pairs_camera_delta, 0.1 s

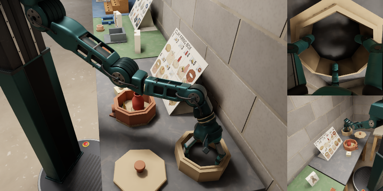R 223 212 819, 1 78 62, -68 -45 58, 110, tips 0 -65 153, 54 31 153, -54 31 153. Base. Camera 725, -1 -78 -62

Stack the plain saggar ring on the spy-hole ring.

position x=+0 y=+3 z=+3 rotation rx=+0.0 ry=+0.0 rz=+0.1 grip=+30 thumb thumb_x=+0 thumb_y=-15 thumb_z=-1 index index_x=+16 index_y=+9 index_z=-2 middle middle_x=-14 middle_y=+8 middle_z=-2 | base forward=+0 left=+0 turn_left=+0.0
